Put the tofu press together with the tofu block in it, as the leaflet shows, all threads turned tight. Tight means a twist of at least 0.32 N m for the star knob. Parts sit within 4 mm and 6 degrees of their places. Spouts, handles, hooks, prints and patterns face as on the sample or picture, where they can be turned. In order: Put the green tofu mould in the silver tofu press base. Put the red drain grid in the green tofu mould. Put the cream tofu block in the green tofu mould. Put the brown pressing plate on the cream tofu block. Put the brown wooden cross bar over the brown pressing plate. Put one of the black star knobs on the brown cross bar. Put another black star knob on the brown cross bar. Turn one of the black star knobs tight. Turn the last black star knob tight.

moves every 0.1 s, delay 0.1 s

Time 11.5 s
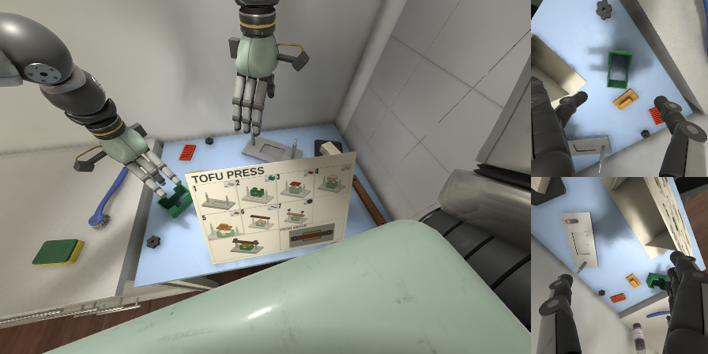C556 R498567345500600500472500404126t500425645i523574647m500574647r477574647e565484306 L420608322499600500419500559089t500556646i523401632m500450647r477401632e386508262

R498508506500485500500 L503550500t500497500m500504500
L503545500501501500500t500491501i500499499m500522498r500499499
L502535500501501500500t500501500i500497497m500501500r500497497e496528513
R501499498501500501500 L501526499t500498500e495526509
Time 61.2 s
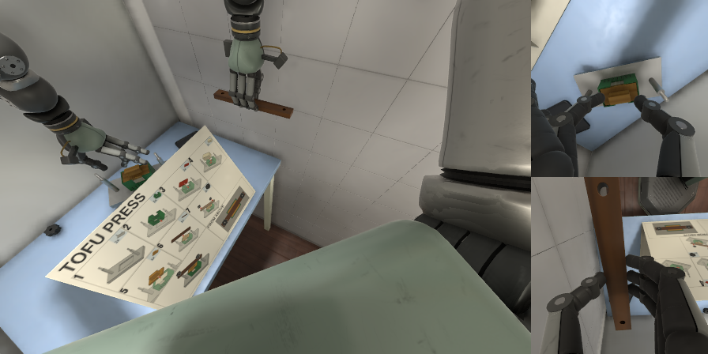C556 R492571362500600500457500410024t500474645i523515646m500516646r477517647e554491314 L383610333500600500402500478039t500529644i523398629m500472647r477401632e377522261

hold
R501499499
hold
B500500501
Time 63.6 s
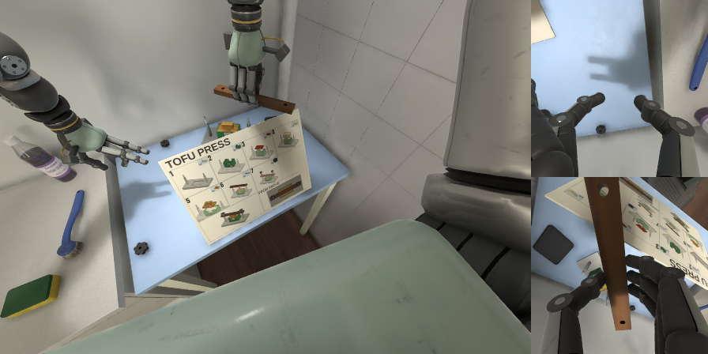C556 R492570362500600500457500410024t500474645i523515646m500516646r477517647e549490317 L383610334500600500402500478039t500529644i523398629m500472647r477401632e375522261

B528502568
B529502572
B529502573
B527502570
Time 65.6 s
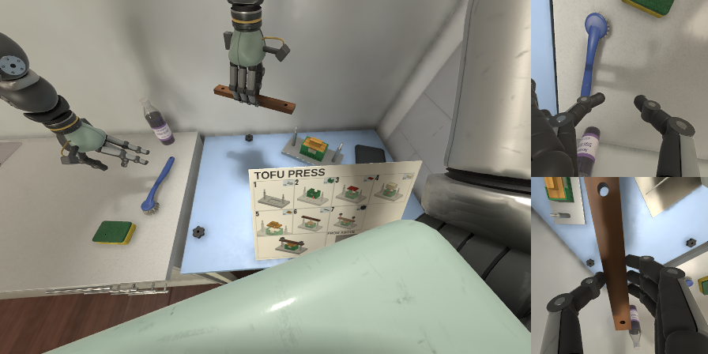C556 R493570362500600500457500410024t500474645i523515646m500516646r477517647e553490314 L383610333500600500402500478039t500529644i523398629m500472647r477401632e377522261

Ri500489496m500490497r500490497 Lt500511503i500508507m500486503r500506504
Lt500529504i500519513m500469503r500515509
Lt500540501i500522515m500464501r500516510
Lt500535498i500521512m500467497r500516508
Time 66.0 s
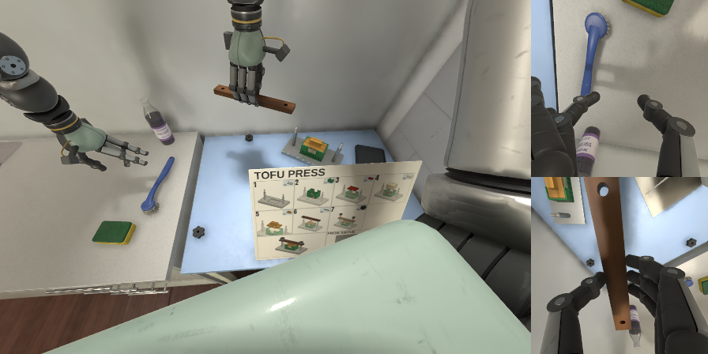C556 R493570362500600500457500410024t500474645i523515646m500516646r477517647e553490314 L383610333500600500402500478073t500544649i523409638m500453650r477413641e378522261

Lt500525496i500514507m500480496r500509503
Lm500489497
hold
Lm500499499r500499498
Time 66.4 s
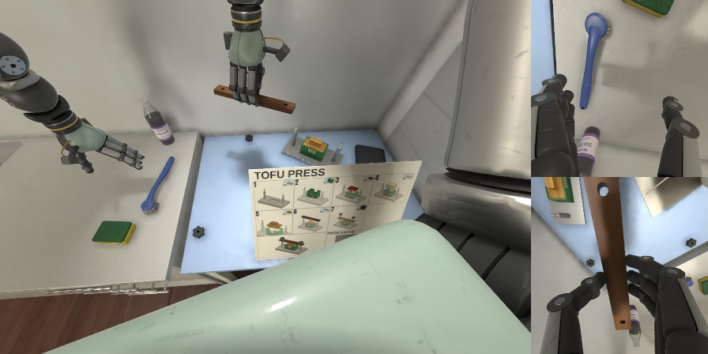C556 R493570362500600500457500410024t500474645i523515646m500516647r477517647e553490314 L383610334500600500402500478126t500573646i523425646m500428647r477427648e377522261

R507503501 L506501496500498500500t500498499i500504500m500504500r500503499
R516509503500501500500 L514503490500495500500t500493499i500508500m500508500r500507500e500496498
R527516507 L524507484500491500500t500490499i500510500m500510500r500509500e498496494
R537521509500502500500 L534509478500487500500t500490500i500510500m500511500r500510500e496501494
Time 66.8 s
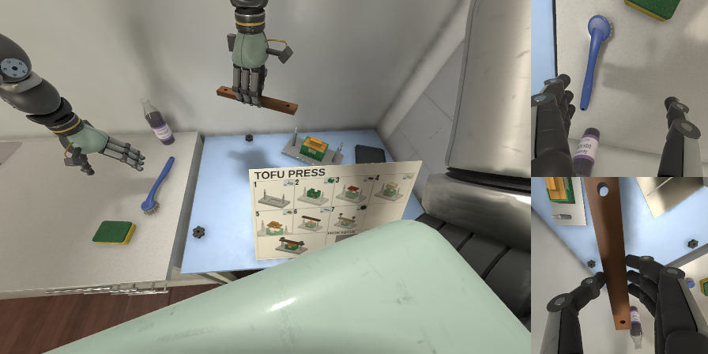C556 R495572363500600500456500410024t500474645i523515646m500516647r477517647e556491314 L386611332500600500403500475124t500572646i523430647m500431647r477430647e377521260

R543526512 L540512474500484500500t500491500i500510500m500511500r500511500
R545527513501502500500 L541512473500483500500t500492500i500511500m500511500r500511500
R546528513501503500500 L542513472499482500500t500494500i500510500m500511500r500511500
R545528513 L542514471499482500500t500494500i500511500m500511500r500511500
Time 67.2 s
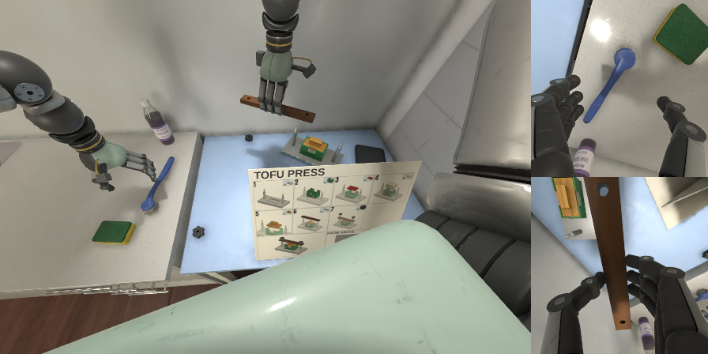C556 R512582368500600500454500411024t500474645i523515646m500516647r477517647e569496318 L401616322500600500411500454099t500561646i523442647m500444647r477443647e374523257

R546529513500502499500e528521509 L543514471499482500500t500493500i500511500m500512500r500511500e502505507
R546528513501503499500 L543514472500482500500t500492500i500511500m500512500r500511500e504504510
R546528513501503500500 L543514472500482500500t500491500i500511500m500512500r500511500e506506513
R545529513500502500500e525527506 L542514471499482500500t500491500i500510500m500505500r500510500e507508517
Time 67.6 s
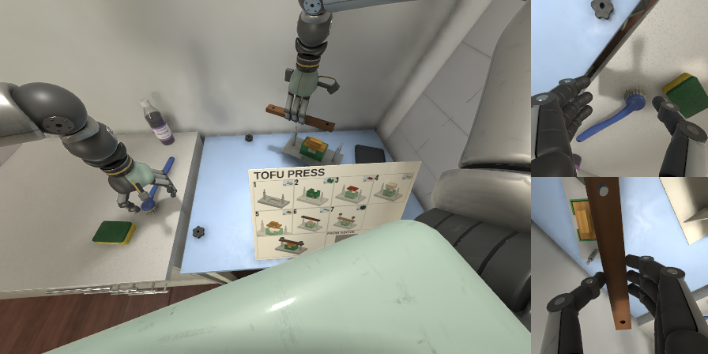C556 R532595374501600501451501413024t500474645i523515646m500516647r477517647e583504320 L419622310499600500427499432079t500554646i523455647m500457647r477456647e374525259

R541528512500502499500e522527507 L541516472499482500500t500490500i500505500m500505500r500505500e511509521
R536528511501502499500e519526506 L540521473500482500500t500490500i500504500r500504500e514511524
R526524507501502499500e514523505 L534525477500483499500t500490500e514515524
R515519503 L525528481500485499500t500502500
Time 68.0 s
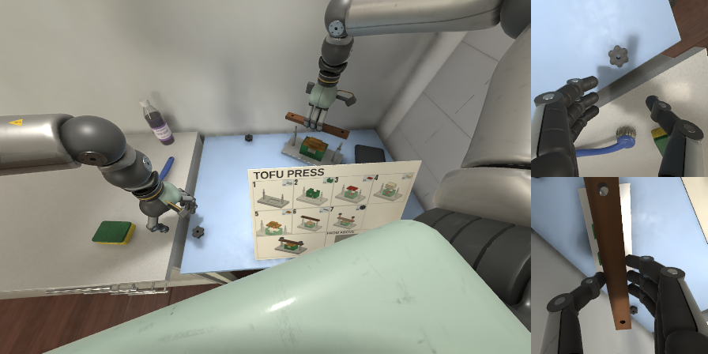C556 R549608380501600501448501415024t500474645i523515646m500516647r477517647e593515322 L437630299499600500447499415063t500545646i523463647m500464647r477464647e378529267

R506511501 L514525488500488500500t500496499i500505499m500504499r500504499
L506521494500491500500t500498499i500501500m500501500r500501500
L501513498500495499500t500496499
Li500499500
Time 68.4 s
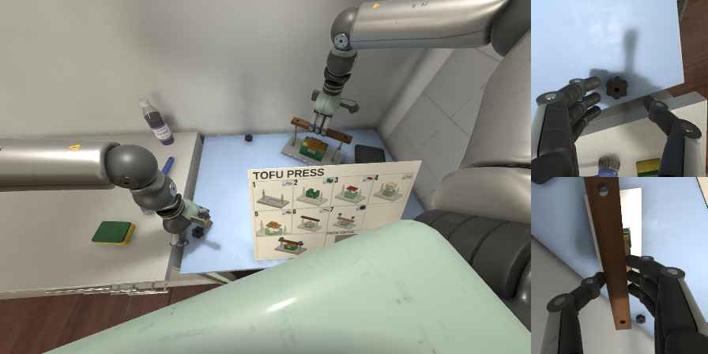C556 R554614381501600501447501415024t500474645i523515646m500516647r477517647e596519323 L444641294499600500463499407056t500540645i523467647m500467646r477467647e383536275

Lt500491499i500504499m500504499r500504499
Lt500497500i500499500m500499500r500499500
Li500499500m500499500r500499500
hold
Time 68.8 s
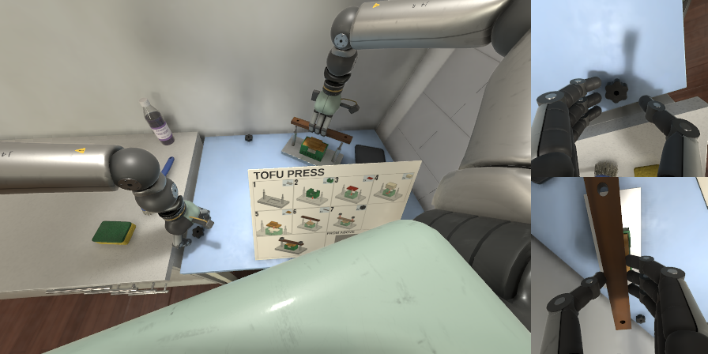C556 R554614381501600501447502415024t500474645i523515646m500516647r477517647e596519323 L445642294499600500465499406051t500535645i523467647m500467646r477467647e382538275

R499499498 L499500499
R498499498 L498500499
R498499498 L498500498
R498498498
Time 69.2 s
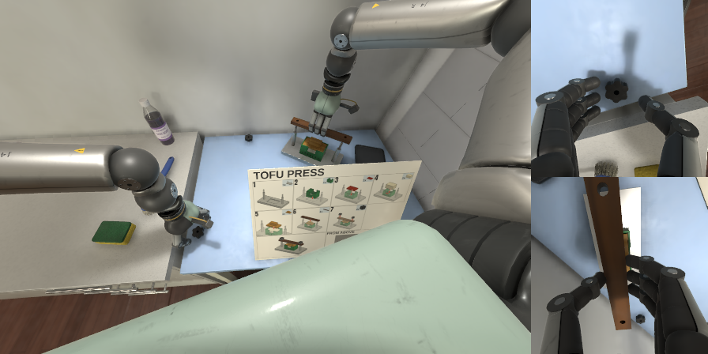C556 R553614381501600501447502415024t500474645i523515646m500516647r477517647e596519323 L444642294499600499465499407052t500536645i523466647m500466647r477466647e382538275

hold
hold
R500503500500501501500 L501505501501500500500
R500507501 L501511503
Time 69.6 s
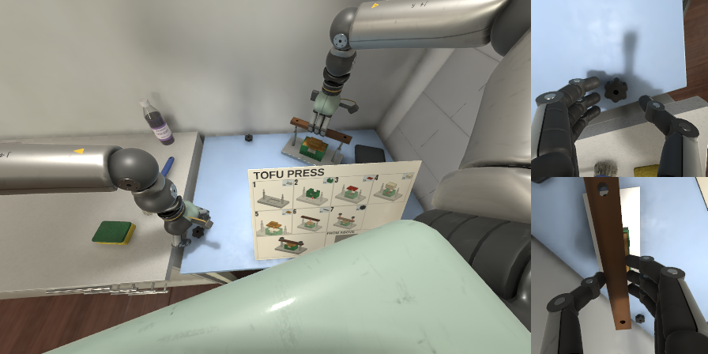C556 R553614381501600501447502415024t500474645i523515646m500516647r477517647e596519323 L444643294499600500465500407052t500536645i523466647m500466647r477466647e382538275

R500509500 L501512502
R499509499e499508504 L500511501501500500500
R499512499e501514505 L500510499
R500514498 L500507499
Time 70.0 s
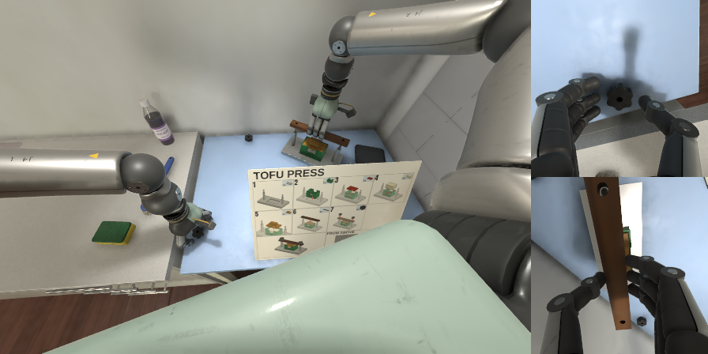C556 R553618381500600501446501416024t500474645i523515646m500516647r477517647e596522324 L444648295499600501464500407052t500536645i523466647m500466647r477466647e383542276

R501513498 L500504499
R500511498
R499509499
R499507499 L499499498
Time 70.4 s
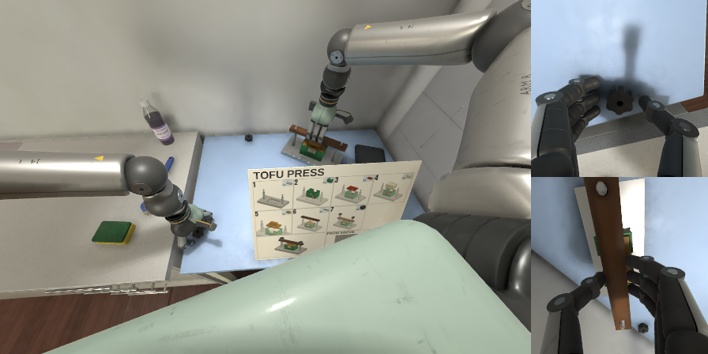C556 R553624381500600501446501416024t500474645i523515646m500516647r477517647e596526325 L445649295499600501464500407052t500536645i523466647m500466647r477466647e383543277

hold
R500500498
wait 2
Rt500510497i500494498m500495498r500495498
Rt500501500i500499500m500499500r500499500
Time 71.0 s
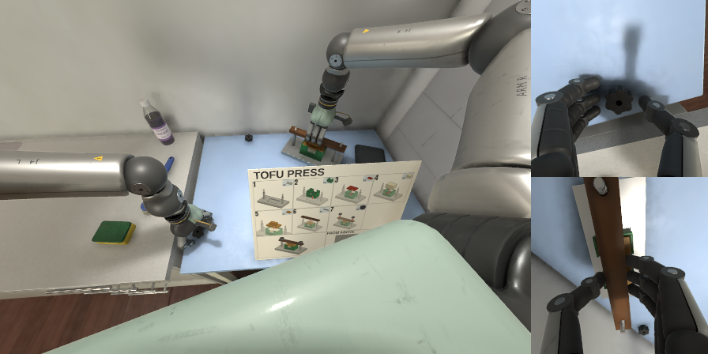C556 R553626382500600501446501416024t500474645i523515646m500516647r477517647e596527326 L444649295499600501464500407052t500536645i523466647m500466647r477466647e383543277

Rt500499500i500501500m500501500r500501500
hold
R499499499t500500499i500501500m500501500r500501500
R499497499t500499500i500501500m500502500r500502500
R499488499501498500500t500495500i500506500m500506500r500506500
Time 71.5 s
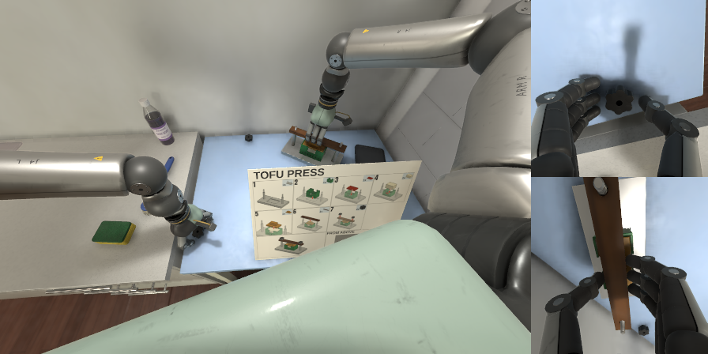C556 R553626382500600501446501416028t500471645i523517647m500518647r477518647e596527326 L444649295499600501464500407052t500536645i523466647m500466647r477466647e383543277

R499478498502495500500t500491500i500512500m500512500r500512500
R496466497504486500500t500489500i500516500m500515500r500514500
R492460497505478499500i500513500r500511500
R484465497505476498500t500496500
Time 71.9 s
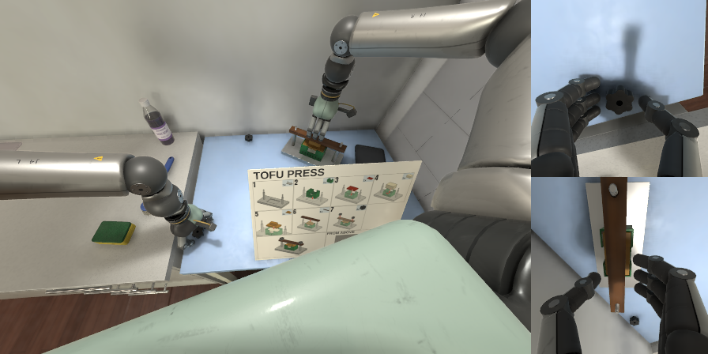C556 R552615381500600505459505409048t500464645i523529647m500530647r477530647e598523323 L444649295499600501464500407052t500536645i523466647m500466647r477466647e383543276

R474477497505478498500e486483500
R463491496506476497500t500501501e479486505
R455503495507472496500t500502501
R451514495507470495500t500503500e470502515
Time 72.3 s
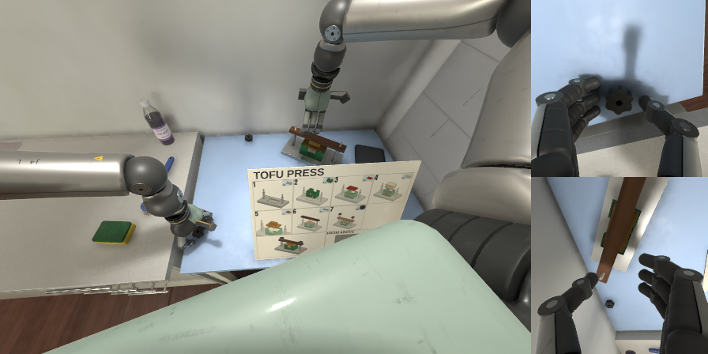C556 R539608381501599513495514401055t500461645i523534647m500534647r477534647e594516322 L444650295499600501464500407052t500536645i523466647m500466647r477466647e383543277

R451519497508469494500e468510518
R451521502508469493500e462509518
R451522506508468492500e458512518
R454522512508469492500e457516516
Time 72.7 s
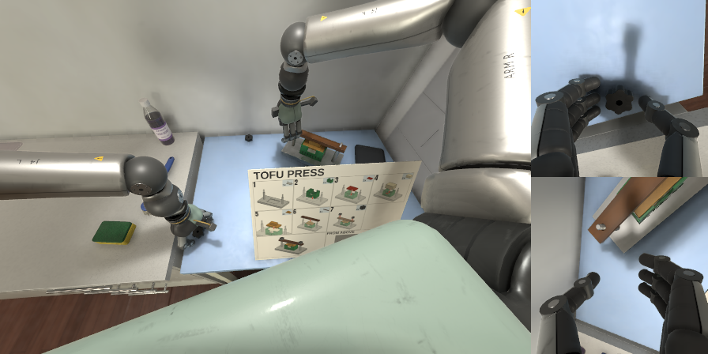C556 R518617381502597525542522412052t500464645i523534647m500534647r477534647e580518329 L444650295499600501464500407052t500536645i523466647m500466647r477466647e383543277

R457522518507470491500e455516513
R459522524508470490500e453520512
R461521528508470489500e458528511
R465522531508470488500e460533509
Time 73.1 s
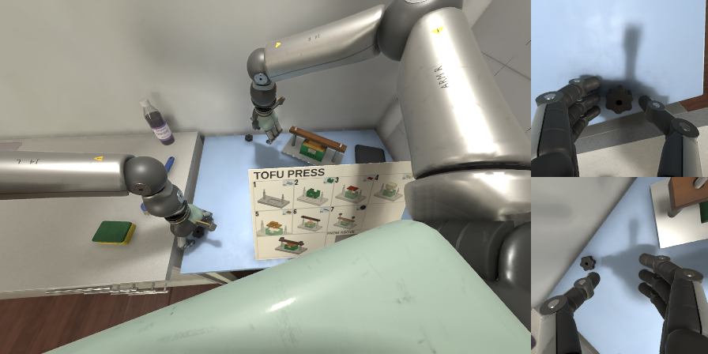C556 R497627392502593538583519447052t500464645i523534647m500534647r477534647e557528336 L445650295499600501464501407052t500536645i523466647m500466647r477466647e384543277

R467522532508471487500e461533505
R471522529507474488500e462531502
R475521525506477489500e466530500
R485518516505483491500e478525499
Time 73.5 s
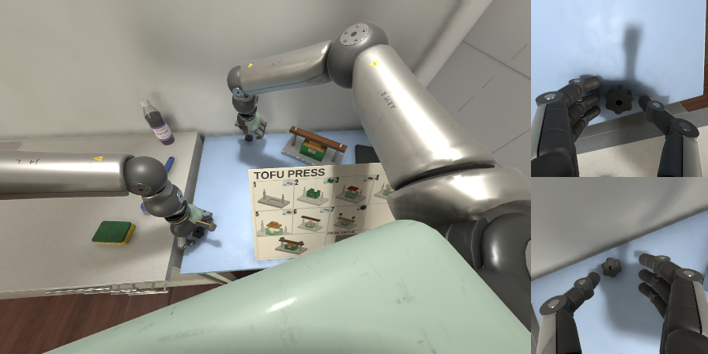C556 R485636404502589546598507481052t500464645i523534647m500534647r477534647e544538337 L445649295499600501464501407052t500536645i523466647m500466647r477466647e384543276

R493514508504488494500e487519500
R500508503
hold
R502499499501500500500
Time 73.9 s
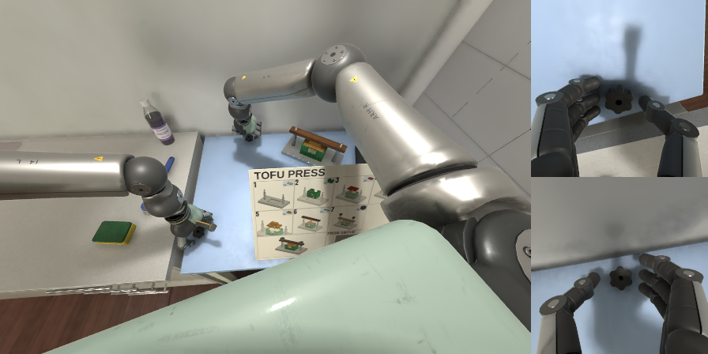C556 R482642407502587550600500496052t500464645i523534647m500534647r477534647e538545337 L445650295499600501464501407052t500536645i523466647m500466647r477466647e383543276

hold
R500499499
R500500499
R500505497
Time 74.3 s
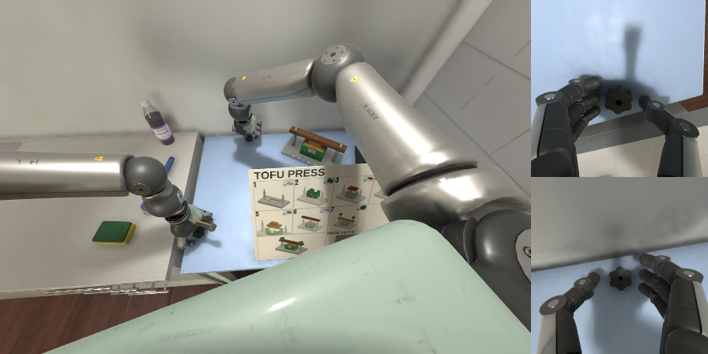C556 R482642408502586551600500496052t500464645i523534647m500534647r477534647e538545337 L445650295499600501464501407052t500536645i523466647m500466647r477466647e384543276

R500510496500500501500
R501512496
R501510498
R501508498
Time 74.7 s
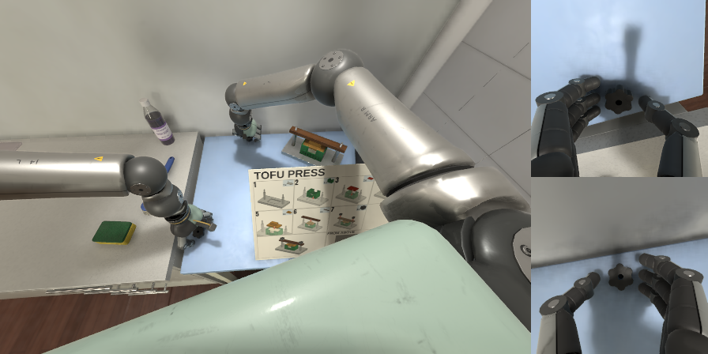C556 R482646407501586550600501496052t500464645i523534647m500534647r477534647e538548337 L445650295499600501464501407052t500536645i523466647m500466647r477466647e383543276

R500507498
R501506498r500501500
R501506498
hold
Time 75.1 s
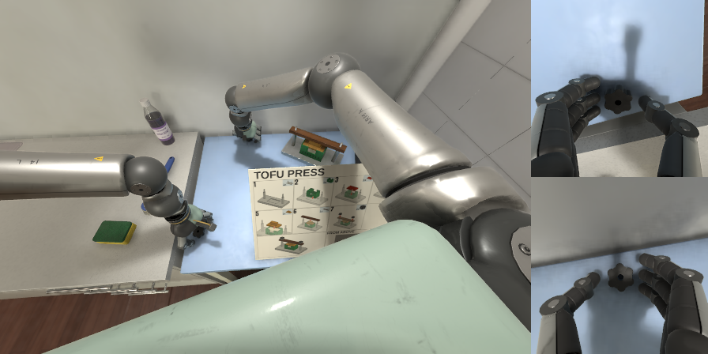C556 R481647407502586551600500496052t500464645i523534647m500534647r477534646e537549338 L445650295499600501464501407052t500536645i523466647m500466647r477466647e383543277

hold
Lt500498500i500502500m500502500r500502500
Lt500495500i500505500m500505500r500505500
Lt500491500i500509500m500509500r500509500
Rr500502502 Lt500489500i500511500m500511500r500511500
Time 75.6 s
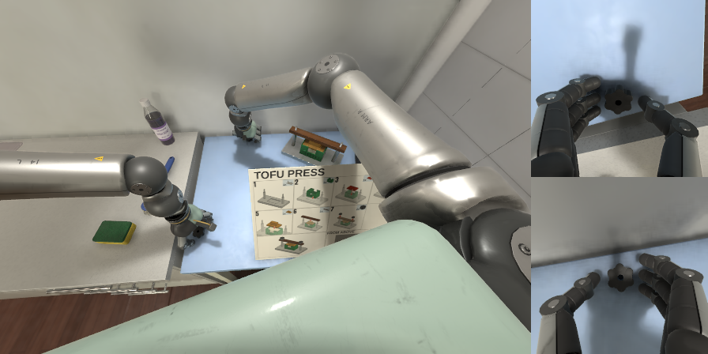C556 R481647407502586551600500496052t500464645i523534647m500534647r477534646e537549338 L445650295499600501464501407047t500533645i523468647m500468647r477468647e383543277

Lt500497500i500501500m500501500r500502500
Lt500492498i500504499m500504499r500504499
Lt500499500i500502500m500502500r500502500
Li500501500m500501500r500501500
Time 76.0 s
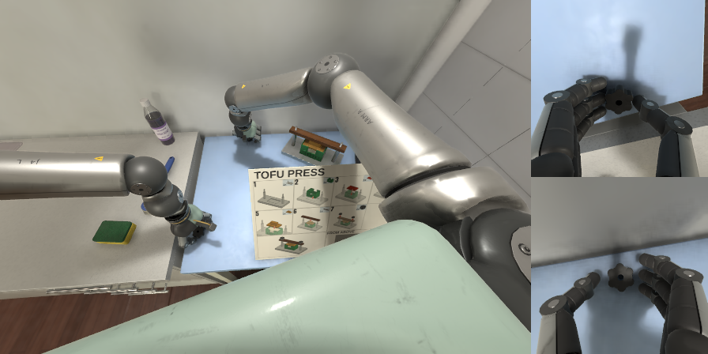C556 R481647407502586551600500496052t500464645i523534647m500534647r477534646e537549338 L445650295499600501464501407035t500527645i523474647m500474647r477474647e383543277

Lt500495499i500503500m500503500r500503500
Lt500489497i500505499m500506499r500506499
hold
Lt500490497i500505498m500507498r500505498
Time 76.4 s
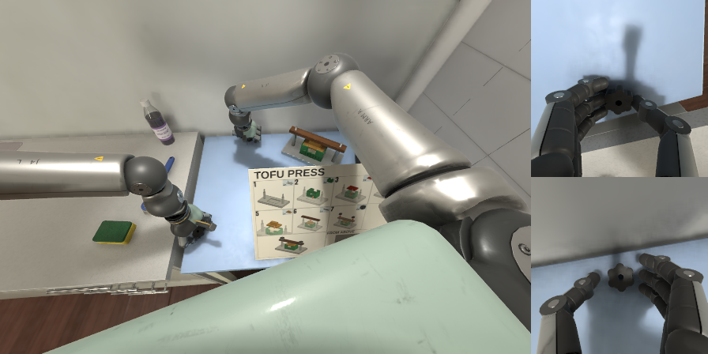C556 R481647407502586551600500496052t500464645i523534647m500534647r477534646e537549338 L445650295499600501464501407030t500523644i523477646m500476647r477478646e383543277

Lt500492498i500504499m500510498r500504499
Rr500503502 Lm500511497
hold
Lm500512497
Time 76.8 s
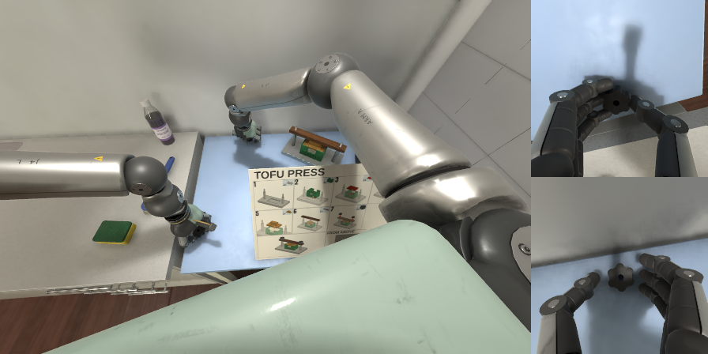C556 R481647407502586551600500496052t500464645i523534647m500534647r477534646e537549338 L445650295499600501464501407028t500520644i523483645m500474647r477484645e383543277

L501500500t500494499m500511497
L502500501t500496499m500509498
Li500499501r500499501
L501500500t500497500m500507499r500498501
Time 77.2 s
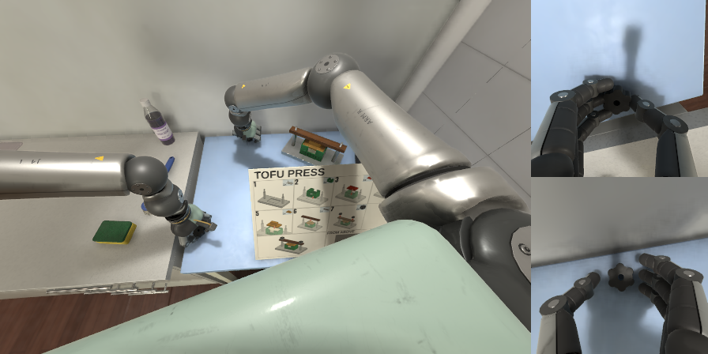C556 R481647407502586551600500496052t500464645i523534647m500534647r477534647e537549338 L445650295499600501464501407028t500521644i523483645m500475647r477484645e384543277

Lt500498500i500498501
Lt500499500m500506499r500498501
Lt500499500i500498501m500505499
R502507499 Lt500499500r500498500
